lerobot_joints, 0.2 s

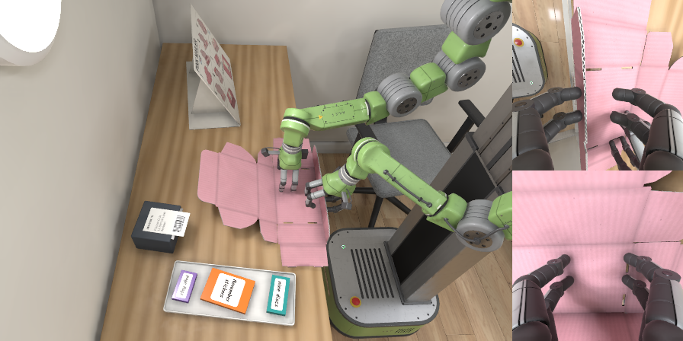R joints -12 -17 69 36 146 106 -110, 480 -113 18, 0 0 -100, -3 -100 0, 76, tips 18 -46 147, 18 45 147, -18 46 147, -18 -46 147. L joints -38 -26 34 97 134 106 1, 400 19 53, 37 -1 -93, 93 -2 37, 38, tips 18 26 130, 18 -28 131, -18 -28 131, -18 26 131. Torso joints 766. Base. Camera 667 608 976, -7 -61 -79, -100 5 5
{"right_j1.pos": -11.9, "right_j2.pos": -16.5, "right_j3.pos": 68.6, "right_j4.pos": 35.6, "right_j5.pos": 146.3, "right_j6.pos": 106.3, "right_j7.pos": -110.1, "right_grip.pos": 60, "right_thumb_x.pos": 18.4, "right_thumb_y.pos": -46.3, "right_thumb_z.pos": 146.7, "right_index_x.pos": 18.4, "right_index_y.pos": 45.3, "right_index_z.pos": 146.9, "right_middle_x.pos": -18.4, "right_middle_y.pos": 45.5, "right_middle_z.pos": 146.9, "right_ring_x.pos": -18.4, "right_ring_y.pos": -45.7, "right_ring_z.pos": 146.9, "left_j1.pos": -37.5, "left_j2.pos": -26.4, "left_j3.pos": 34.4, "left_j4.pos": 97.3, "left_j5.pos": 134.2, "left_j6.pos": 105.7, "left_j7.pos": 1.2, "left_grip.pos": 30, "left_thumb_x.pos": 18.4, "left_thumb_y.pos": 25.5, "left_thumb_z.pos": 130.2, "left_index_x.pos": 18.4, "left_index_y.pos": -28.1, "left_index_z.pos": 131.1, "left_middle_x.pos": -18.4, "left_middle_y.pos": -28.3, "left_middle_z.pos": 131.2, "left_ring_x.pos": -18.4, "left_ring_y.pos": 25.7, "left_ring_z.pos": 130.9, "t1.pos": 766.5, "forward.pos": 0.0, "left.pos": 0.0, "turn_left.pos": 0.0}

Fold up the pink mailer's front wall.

{"right_j1.pos": -11.9, "right_j2.pos": -16.4, "right_j3.pos": 66.9, "right_j4.pos": 35.5, "right_j5.pos": 147.3, "right_j6.pos": 104.1, "right_j7.pos": -109.8, "right_grip.pos": 58, "right_thumb_x.pos": 18.4, "right_thumb_y.pos": -45.7, "right_thumb_z.pos": 146.8, "right_index_x.pos": 18.4, "right_index_y.pos": 42.3, "right_index_z.pos": 147.0, "right_middle_x.pos": -18.4, "right_middle_y.pos": 45.3, "right_middle_z.pos": 147.7, "right_ring_x.pos": -18.4, "right_ring_y.pos": -48.4, "right_ring_z.pos": 148.3, "left_j1.pos": -33.5, "left_j2.pos": -20.2, "left_j3.pos": 34.5, "left_j4.pos": 90.6, "left_j5.pos": 135.3, "left_j6.pos": 107.9, "left_j7.pos": -3.3, "left_grip.pos": 25, "left_thumb_x.pos": 18.4, "left_thumb_y.pos": 25.5, "left_thumb_z.pos": 130.2, "left_index_x.pos": 18.4, "left_index_y.pos": -22.6, "left_index_z.pos": 128.7, "left_middle_x.pos": -18.4, "left_middle_y.pos": -22.7, "left_middle_z.pos": 128.6, "left_ring_x.pos": -18.4, "left_ring_y.pos": 25.7, "left_ring_z.pos": 130.8, "t1.pos": 765.7, "forward.pos": 0.0, "left.pos": 0.0, "turn_left.pos": 0.0}
